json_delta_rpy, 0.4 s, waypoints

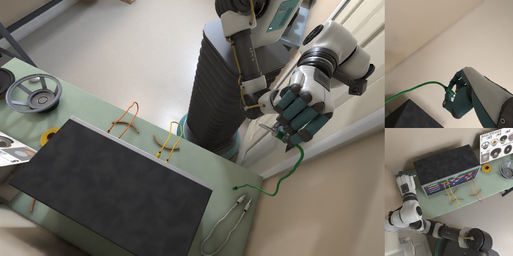R 443 -392 1344, 23 -69 -69, 53 -50 68, 1, tips 18 35 106, 18 57 108, 7 45 63, -10 43 56, -22 42 51. Base. Camera 472 -624 1632, -35 31 -88, 47 88 12

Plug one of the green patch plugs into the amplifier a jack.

{"arm": {"position": {"x": 0.0, "y": 0.1, "z": 0.1}, "rotation": {"roll": 0.0, "pitch": -0.1, "yaw": 0.0}, "grip": 0.00, "thumb": {"thumb_x": 2.2, "thumb_y": 22.0, "thumb_z": -12.9}, "index": {"index_x": 6.0, "index_y": -22.0, "index_z": -19.9}, "middle": {"middle_x": 0.0, "middle_y": 0.1, "middle_z": 0.0}, "ring": {"ring_x": -0.1, "ring_y": 0.1, "ring_z": -0.1}, "little": {"little_x": 0.3, "little_y": 0.0, "little_z": -0.1}}, "base": {"forward": -0.1, "left": 0.0, "turn_left": 0.0}}
